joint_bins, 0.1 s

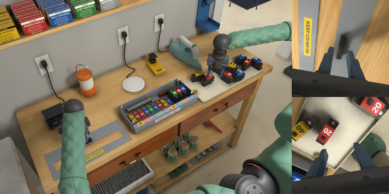R joints 117 51 -103 121 -72 88 -68, 635 -190 110, 0 1 -100, -70 -71 0, 56. L joints 126 73 -123 100 -80 90 -69, 713 587 54, 0 0 -100, 100 -4 0, 28. Torso joints 512. Base. Camera -66 719 1066, 59 -37 -72, -56 -83 -3

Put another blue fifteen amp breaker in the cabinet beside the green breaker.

128 139 128 131 126 131 104 130 128 128 128 128 128 128 128 65 129 128 128 128
